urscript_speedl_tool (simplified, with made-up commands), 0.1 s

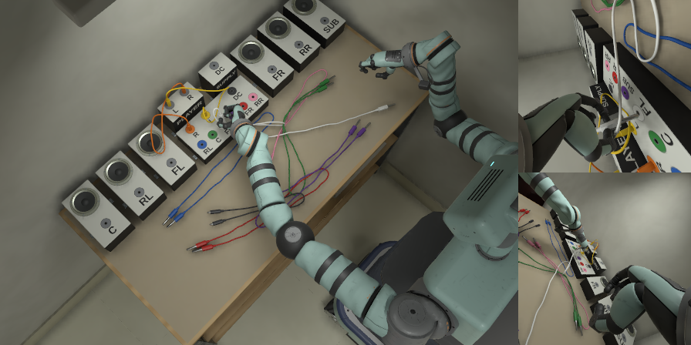R 300 1190 710, -25 97 5, -94 -26 22, 12, tips 14 22 90, 14 57 92, 6 36 62. L -117 1320 648, -78 57 26, -32 0 -95, 3, tips 13 -28 91, 20 -48 93, 5 -38 52. Base. Camera 1421, 0 94 34, 100 0 0

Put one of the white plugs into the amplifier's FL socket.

right: speedl(in_tool([0.000, 0.000, 0.000, 0.00, 0.00, 0.00]), a=5)
right: rq_move(215)
right: set_thumb([0.000, 0.000, 0.000])
right: set_index([0.000, 0.000, 0.000])
right: set_middle([0.000, 0.000, 0.000])
left: speedl(in_tool([-0.001, -0.010, 0.003, 0.13, -0.26, -0.19]), a=5)
left: rq_move(253)
left: set_thumb([0.000, 0.000, 0.000])
left: set_index([0.000, 0.000, 0.000])
left: set_middle([0.000, 0.000, 0.000])
set_base([0.000, 0.000, 0.00])
